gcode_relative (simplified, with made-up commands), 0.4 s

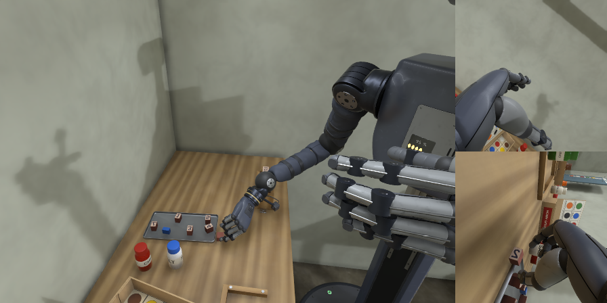R 405 -398 36, 62 -50 -60, 62 79 -1, 28, tips 15 17 124, 15 77 125, 7 43 74, -9 41 66, -21 39 60. L 534 37 589, -2 -99 -14, -98 5 -21, 96, tips 15 12 123, 21 -106 124, 4 -106 125, -13 -107 122, -28 -104 102. Base. Camera 786 127 737, -52 -68 -51, -79 61 -1

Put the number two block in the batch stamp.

T1 G91 G1 X2.4 Y0.7 Z-17.9 A0.3 B-0.6 C-0.5 S18.1
T1 M100 (thumb) 0.1 5.0 0.0
T1 M100 (index) 0.0 -6.6 0.0
